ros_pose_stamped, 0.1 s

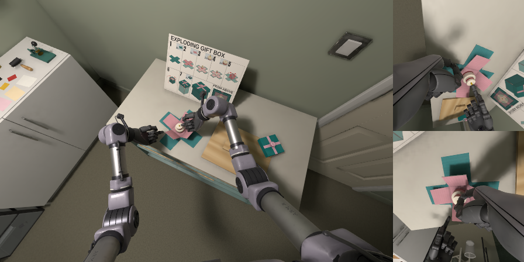R 554 19 111, 6 97 -23, -1 -23 -97, 0, tips 32 78 95, 26 109 121, 5 40 64, -11 37 59, -27 37 55. L 540 110 101, 19 -98 -8, 5 -7 100, 0, tips 33 -78 94, 26 -110 122, 5 -40 64, -11 -37 59, -27 -36 54. Base. Head -10 68. Camera 216 -10 804, 37 -7 -93, -17 -98 0
right_pose: {position: {x: 0.5538, y: 0.0188, z: 0.1107}, orientation: {x: -0.783, y: 0.025, z: -0.021, w: 0.621}}
right_gripper: {position: 0.0000}
right_thumb: {thumb_x: 0.0325, thumb_y: 0.0779, thumb_z: 0.0946}
right_index: {index_x: 0.0264, index_y: 0.1094, index_z: 0.1214}
right_middle: {middle_x: 0.0050, middle_y: 0.0404, middle_z: 0.0642}
right_ring: {ring_x: -0.0112, ring_y: 0.0373, ring_z: 0.0586}
right_little: {little_x: -0.0269, little_y: 0.0366, little_z: 0.0545}
left_pose: {position: {x: 0.5398, y: 0.1105, z: 0.1005}, orientation: {x: 0.730, y: 0.082, z: 0.052, w: 0.676}}
left_gripper: {position: 0.0000}
left_thumb: {thumb_x: 0.0328, thumb_y: -0.0780, thumb_z: 0.0943}
left_index: {index_x: 0.0264, index_y: -0.1098, index_z: 0.1217}
left_middle: {middle_x: 0.0050, middle_y: -0.0400, middle_z: 0.0643}
left_ring: {ring_x: -0.0112, ring_y: -0.0373, ring_z: 0.0585}
left_little: {little_x: -0.0268, little_y: -0.0360, little_z: 0.0543}
base: {forward: 0.0000, left: 0.0000, turn_left: 0.000}
head: {pan: -0.175, tilt: 1.186}

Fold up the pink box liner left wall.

right_pose: {position: {x: 0.5528, y: 0.0179, z: 0.1085}, orientation: {x: -0.784, y: 0.027, z: -0.020, w: 0.620}}
right_thumb: {thumb_x: 0.0329, thumb_y: 0.0780, thumb_z: 0.0953}
right_index: {index_x: 0.0274, index_y: 0.1188, index_z: 0.1175}
right_middle: {middle_x: 0.0050, middle_y: 0.0401, middle_z: 0.0643}
right_ring: {ring_x: -0.0110, ring_y: 0.0373, ring_z: 0.0589}
right_little: {little_x: -0.0266, little_y: 0.0366, little_z: 0.0545}
left_pose: {position: {x: 0.5759, y: 0.1246, z: 0.0884}, orientation: {x: 0.755, y: 0.009, z: 0.064, w: 0.652}}
left_thumb: {thumb_x: 0.0336, thumb_y: -0.0784, thumb_z: 0.0946}
left_index: {index_x: 0.0266, index_y: -0.1092, index_z: 0.1219}
left_middle: {middle_x: 0.0050, middle_y: -0.0397, middle_z: 0.0643}
left_ring: {ring_x: -0.0109, ring_y: -0.0374, ring_z: 0.0585}
left_little: {little_x: -0.0268, little_y: -0.0360, little_z: 0.0545}
base: {forward: 0.0000, left: 0.0001, turn_left: 0.000}
